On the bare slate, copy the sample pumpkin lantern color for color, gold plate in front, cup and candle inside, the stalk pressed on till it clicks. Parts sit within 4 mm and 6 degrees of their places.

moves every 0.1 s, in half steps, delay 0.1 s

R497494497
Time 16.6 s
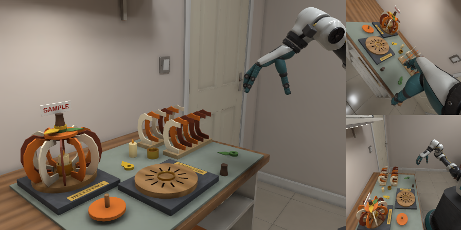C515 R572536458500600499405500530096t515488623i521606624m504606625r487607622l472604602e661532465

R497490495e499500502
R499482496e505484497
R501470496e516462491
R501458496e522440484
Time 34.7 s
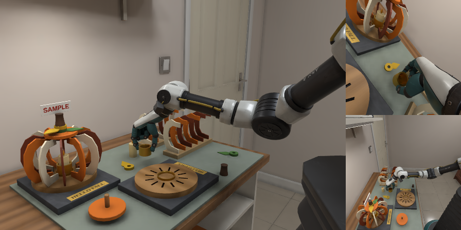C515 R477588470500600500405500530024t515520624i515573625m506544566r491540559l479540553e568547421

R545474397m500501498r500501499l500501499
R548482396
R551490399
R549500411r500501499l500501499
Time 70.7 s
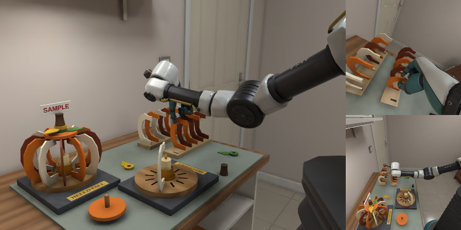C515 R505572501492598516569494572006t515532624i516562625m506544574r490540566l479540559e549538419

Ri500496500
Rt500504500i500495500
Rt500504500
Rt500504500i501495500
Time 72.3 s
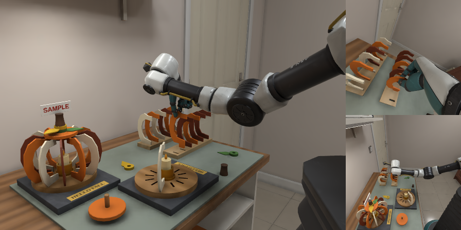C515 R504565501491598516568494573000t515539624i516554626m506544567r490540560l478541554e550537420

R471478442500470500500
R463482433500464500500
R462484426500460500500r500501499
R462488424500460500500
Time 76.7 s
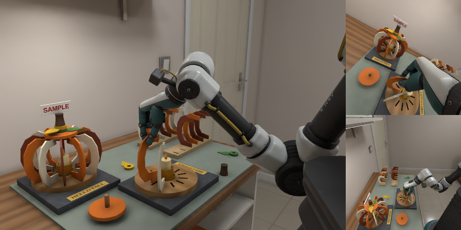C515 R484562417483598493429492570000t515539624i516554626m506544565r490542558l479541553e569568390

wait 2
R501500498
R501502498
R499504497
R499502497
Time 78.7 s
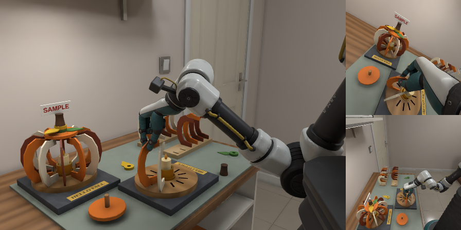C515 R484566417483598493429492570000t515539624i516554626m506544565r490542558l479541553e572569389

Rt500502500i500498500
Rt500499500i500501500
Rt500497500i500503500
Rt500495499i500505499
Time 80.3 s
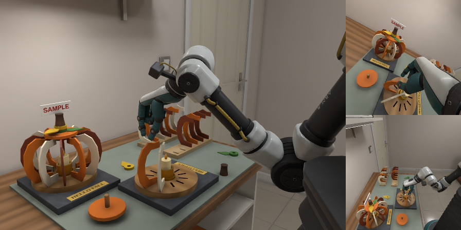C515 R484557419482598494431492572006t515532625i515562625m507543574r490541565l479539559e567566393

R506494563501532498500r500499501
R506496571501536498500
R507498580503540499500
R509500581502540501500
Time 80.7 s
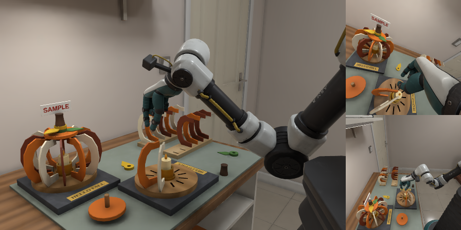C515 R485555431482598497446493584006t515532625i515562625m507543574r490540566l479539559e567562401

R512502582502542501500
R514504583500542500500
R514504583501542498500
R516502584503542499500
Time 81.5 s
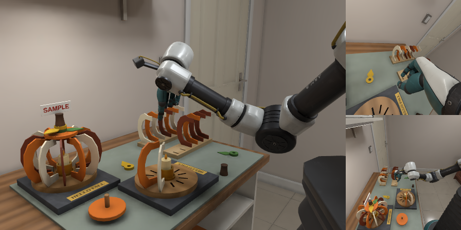C515 R491557464484598507499493600006t515532625i515562625m507543574r490540566l479539559e566552415

R528502585502542501500
R531502584502542501500
R533502583502540501500
R536502582502540501500
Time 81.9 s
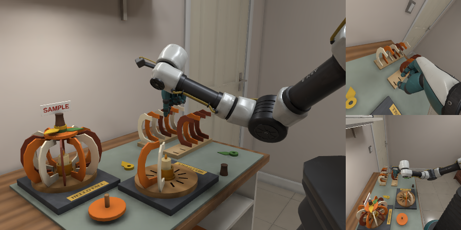C515 R496559481486598511527493596006t515532625i515562625m507543574r490540566l479539559e562547419

R538502580502540501500
R540502577501540503500
R538502568501536503500
R538500557501532503500
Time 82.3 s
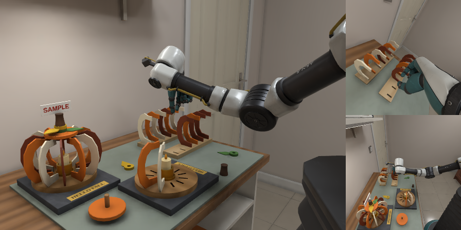C515 R503560498489598514551493586006t515532625i515562625m507543574r490540566l479539559e557540422

R532500544502526501500
R527498532502520501500
R520498522502514501500
R515496513502510501500
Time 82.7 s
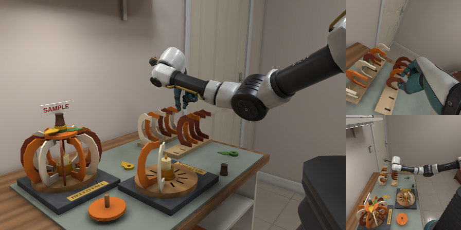C515 R509561508491598516566493575006t515532625i515562625m507543574r490540566l479539559e553534424

hold
hold
R501496496500500500500
hold
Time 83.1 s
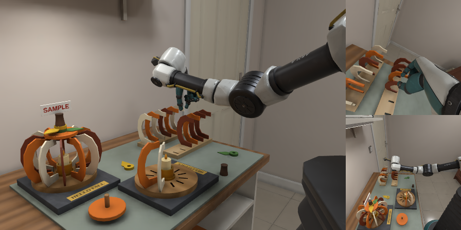C515 R511561510492598517569493572006t515532625i515562625m507543574r490540566l479539559e552533425

hold
R504506495
R504516495500498500500
R504528495
R503532497
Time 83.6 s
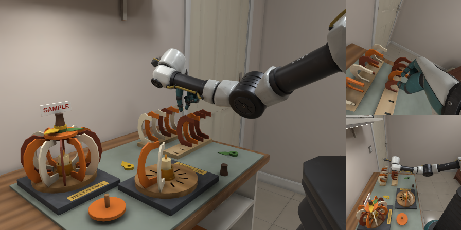C515 R511563510492598517569493572006t515532625i515562625m507543574r490540566l479539559e552534424

R501534496
R501530496
R501520496
R503512497
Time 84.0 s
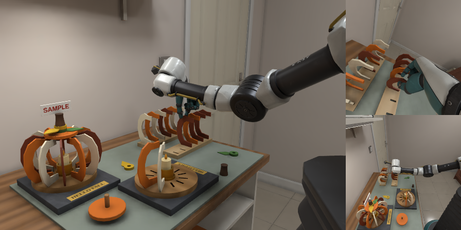C515 R511570510492598517569493572006t515532625i515562625m507543574r490540566l479539559e552535423

hold
hold
hold
Rt500505500i501495500
hold
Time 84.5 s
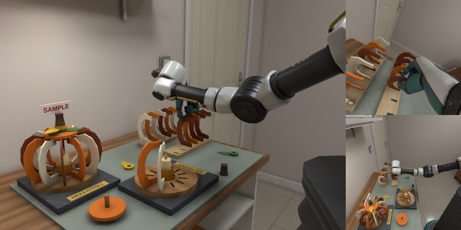C515 R511572510492598517569493572006t515532625i515562625m507543574r490540566l479539559e552536423

Rt500505500i501495500
Rt499505500i500495500
Rt499505500i500495500
Rt499505500i500495500
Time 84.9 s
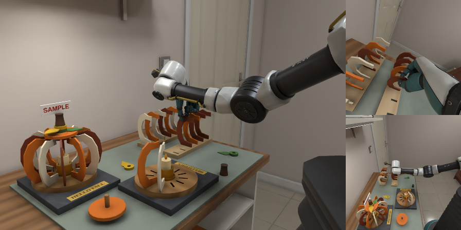C515 R511572510492598517569493572000t515537625i516557626m507543574r490540566l479539559e552536423

R503492497t501503499i501497499
R503486497t501507497i501493497m500500498r500500498l500500498
R503478497m500500497r500500497
R501468496t500509497i501491497m500500497l500500497
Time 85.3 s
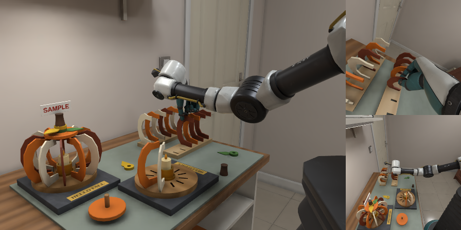C515 R511571510492598517569493572000t515539625i516555626m507543574r490540566l479539559e552536423

R499458491500498500500t501508498m500500497r500500497
R493452483500496500500m500500497r500500497l501500498
R481456468500490500500m500500497l501501498
R466466451500482500500m500500497r500501497l500501498
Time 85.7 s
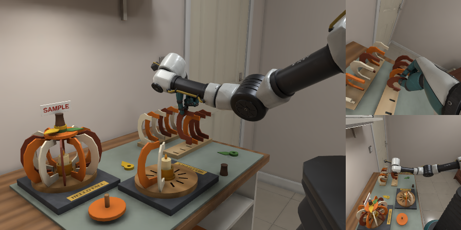C515 R510565509491598517568493573000t515539625i516555626m507543570r490540562l479539556e553535424

R454478430500474500500
R446482415500470500500
R442486402498466499500m500501498r499501499l500500499
R442488396498464499500
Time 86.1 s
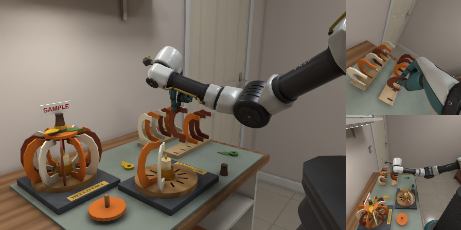C515 R502560497489598516556493582000t515539625i516555626m507543567r491541559l479541554e554540421

R445488393500462500500
R448488392500462500500
R451488389499462502500
R453488387499462502500
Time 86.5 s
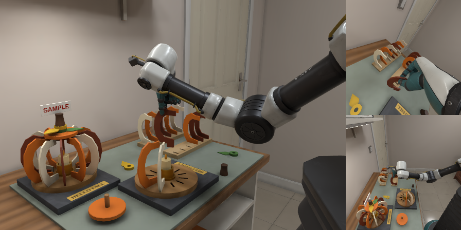C515 R490558477486598513534493594000t515539625i516555626m507544565r490541559l478541553e553548413

R458490387500460500500
R460490385498460499500
R463492384498460499500
R465498385500460500500
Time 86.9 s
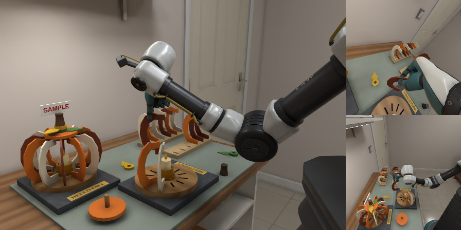C515 R481557456483598508509493599000t515539625i516555626m507544565r490541559l478541553e550555401

R473508392500464500500
R484514404499468502500
R494516418499474502500
R503514435500478500500
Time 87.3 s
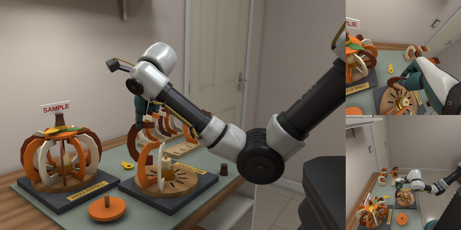C515 R475558435481598504485493599000t515539625i516555626m507544565r490541559l478541553e548561386

R508510452498484499500
R509506467498490499500
R506502481
R505500491500498500500
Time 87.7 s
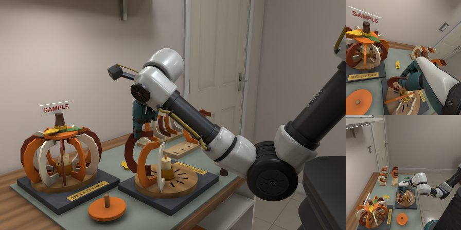C515 R476561425481598501473494596000t515539625i516555626m507544565r490541559l478541553e551564378

hold
hold
R501496498
hold
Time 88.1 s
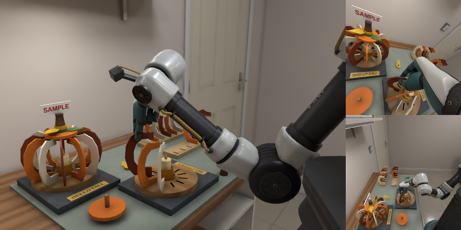C515 R476561424481598501472494596000t515539625i516555626m507544565r490541559l478541553e551565378

R506498500
R510498501
R509500503499502497500
R506500500
R501500498500500500500
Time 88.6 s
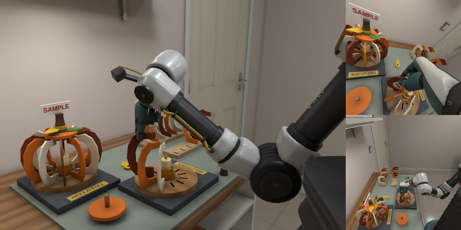C515 R478562425482598501473494596000t515539625i516555626m507544565r490541559l478541553e552565379

hold
hold
hold
R504498495
R504502495
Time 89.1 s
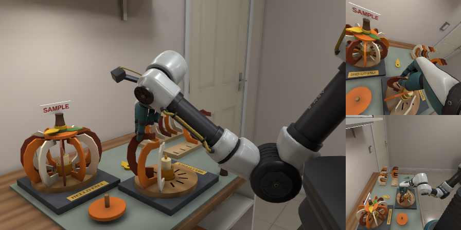C515 R477562425482598501473494596000t515539625i516555626m507544565r490541559l478541553e553565379

R502502494
R501502496
R501502496
R503504499
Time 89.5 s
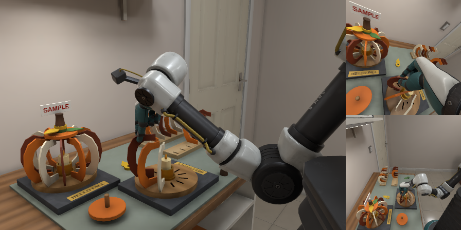C515 R478563424482598501473494596000t515539625i516555626m507544565r490541559l478541553e553566378

R501504498
R501502498
R501500496
hold
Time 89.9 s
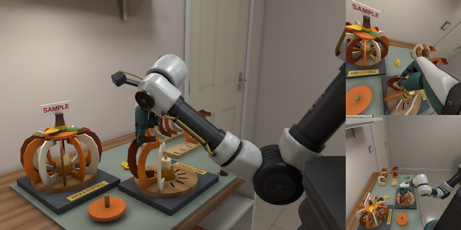C515 R478564424482598501473494596000t515539625i516555626m507544565r490541559l478541553e554566378

hold
hold
R502500501
R502504501
R502508501
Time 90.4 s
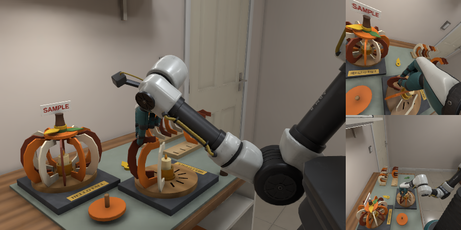C515 R478565425482598501473494596000t515539625i516555626m507544565r490541559l478541553e554566378

R501508498
R501506498
R501504496t502507498i501494498
Rt500502499i500498499
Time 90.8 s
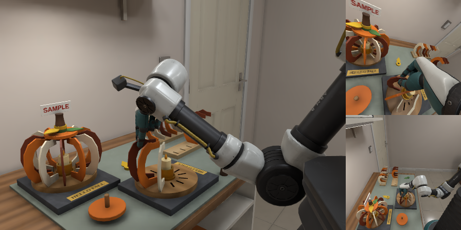C515 R478567425482598501473494596000t515539625i516555626m507544565r490541559l478541553e555567378

Rt500499500i500501500
Rt500497500i500503500
Rt500495500i499505500
Rt500492500i499508500m500500502r500499503l500499502
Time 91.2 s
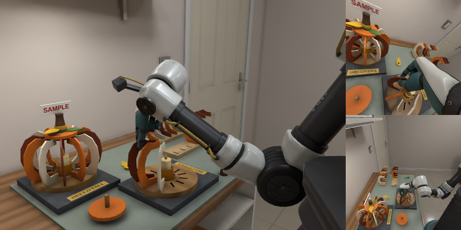C515 R478567425482598501473494596000t515537625i516557626m507544565r490541559l478541553e555567378

Rt500495500i499505500r500498503l500499504
Rm500498505r500498504
Rm500498505r500499503l501499504
hold
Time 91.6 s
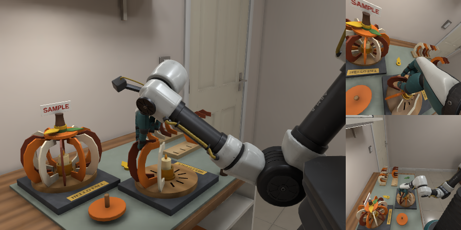C515 R478567425482598501473494596006t515531625i515562626m507543569r490539562l478539557e555567378

Rr500500502l501500502
R503490499m500500502
R503482499r500501502
R501466498m499501502
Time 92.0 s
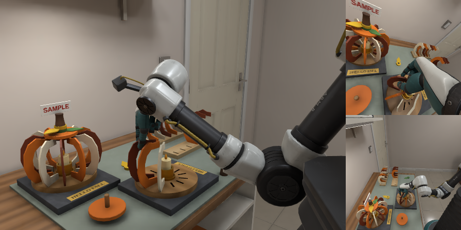C515 R478566425482598501473494596006t515531625i515562626m507542572r490539565l479539559e555567378

R501456498
R503448505500502500500
R505450516501506498500
R511466537501512498500
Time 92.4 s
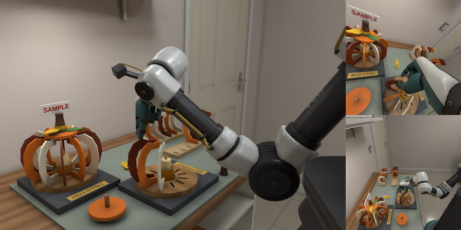C515 R478559425482598501474494596007t515531625i515562626m506543574r490540566l479539560e552565380

R515486556503516499500
R521502575503522497500
R528508587503526497500
R532512599504532495500
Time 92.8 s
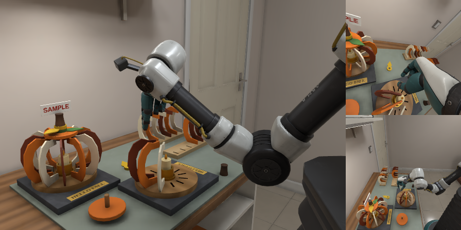C515 R481557437484599504485493599007t515531625i515562626m506543574r490540566l479539560e552562389

R538514606504534495500
R542512607504534495500
R545510604501534496500
R550508603501536496500
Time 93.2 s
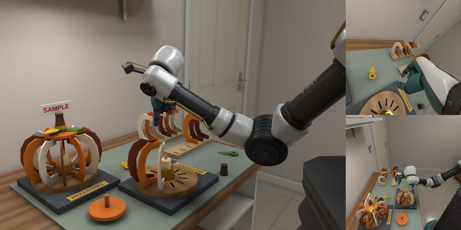C515 R489560458489599509506492599007t515531625i515562626m506543574r490540566l479539560e557557404

R553506600502536494500
R558504598502536494500
R562502597500536494500
R567498594499538496500
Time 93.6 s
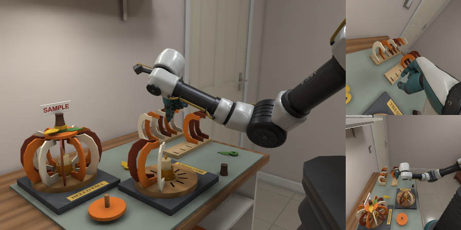C515 R499562478494599511530491595007t515531625i515562626m506543574r490540566l479539560e561550415

R571496591497538495500
R576492587497538495500
R582492582497538495500
R586488575499538496500
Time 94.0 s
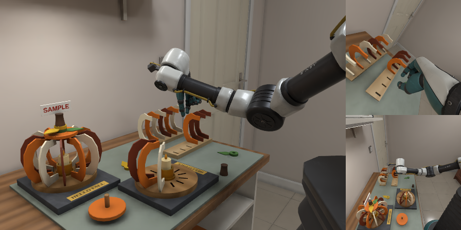C515 R513562496500600509553492585007t515531625i515562626m506543574r490540566l479539560e563542424

R588488570499538497500
R584484558499534497500
R577484547497532497500
R561486533499524497500
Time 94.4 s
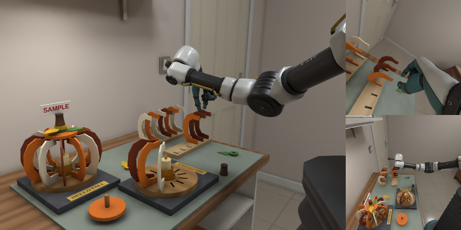C515 R530561509504600507571492570007t515531625i515562626m506543574r490540566l479539560e565534430

R549488523498520499500
R535490514500514500500
R525492506
R513496500501504498500
